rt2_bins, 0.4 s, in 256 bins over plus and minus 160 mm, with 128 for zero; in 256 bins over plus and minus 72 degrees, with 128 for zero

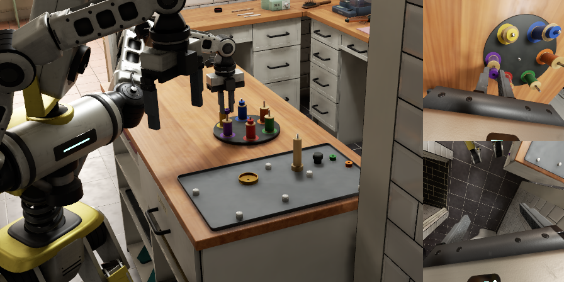R 404 5 432, 0 0 -100, 0 100 0, 110. L 14 685 106, 0 0 -100, 54 84 0, 20. Base. Camera 1071 -747 848, -56 71 -43, 80 60 -5

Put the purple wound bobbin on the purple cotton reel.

0 128 128 128 128 128 128 0 128 128 116 128 128 128 223 128 128 128
